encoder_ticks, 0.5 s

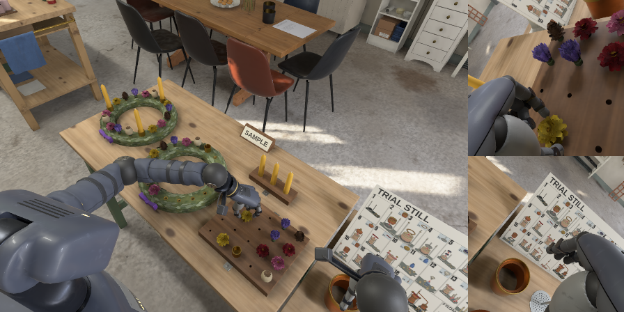R joints 91 82 -66 120 80 -83 37, 469 -363 216, 0 0 -100, 100 0 0, 96, tips 15 -12 123, 21 106 124, 4 106 125, -13 107 122, -28 104 102. L joints 62 25 -64 101 54 -71 21, 540 -9 26, 0 0 -100, -69 72 0, 23, tips 15 -20 124, 15 -74 125, 6 -44 74, -10 -40 66, -22 -39 59. Torso joints 650. Base. Camera 104 -287 869, 53 42 -73, 65 -76 4
3088,2978,1302,3408,2963,1104,2473,96,15,-12,123,21,106,124,4,106,125,-13,107,122,-28,104,102,2751,2329,1315,3196,2657,1235,2289,23,15,-20,124,15,-74,125,6,-44,74,-10,-40,66,-22,-39,59,650,0,0,2048

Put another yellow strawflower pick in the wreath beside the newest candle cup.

3088,2978,1302,3408,2963,1104,2473,96,15,-12,123,21,106,124,4,106,125,-13,107,122,-28,104,102,2754,2334,1303,3195,2657,1248,2293,17,15,-25,124,15,-68,125,6,-44,75,-10,-40,65,-21,-39,59,649,0,0,2048
